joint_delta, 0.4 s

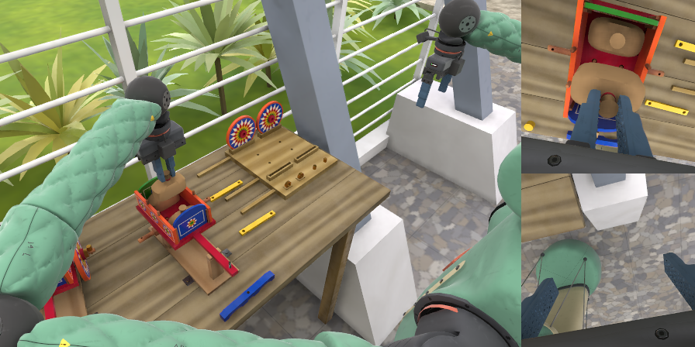R joints 128 86 -96 134 -66 110 -128, 450 -439 301, 0 0 -100, 0 -100 0, 110. L joints 112 50 -101 106 -75 92 55, 748 241 228, -1 0 -100, 1 -100 0, 18. Torso joints 554. Base. Camera 103 526 833, 54 -50 -67, -68 -73 0

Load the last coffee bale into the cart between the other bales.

R499501499501499499500500 L473504475515470459505482 T501 B500500500
